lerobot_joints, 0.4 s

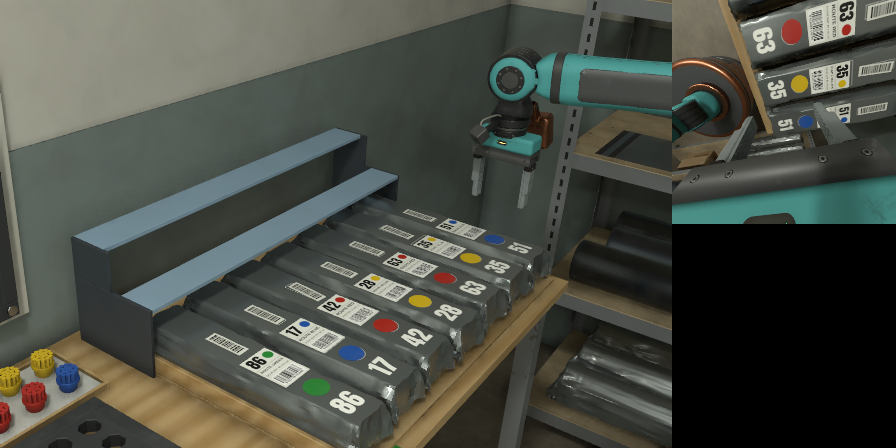R joints 8 -5 99 0 87 100, 597 -73 214, -1 0 -100, 95 -30 -1, 80. Camera 509 1312 782, 25 -87 -43, -95 -30 5
{"j1.pos": 7.8, "j2.pos": -5.2, "j3.pos": 99.0, "j4.pos": 0.1, "j5.pos": 86.8, "j6.pos": 99.6, "grip.pos": 73}

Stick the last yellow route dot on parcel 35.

{"j1.pos": 7.6, "j2.pos": -6.3, "j3.pos": 96.4, "j4.pos": 0.2, "j5.pos": 90.6, "j6.pos": 99.8, "grip.pos": 73}
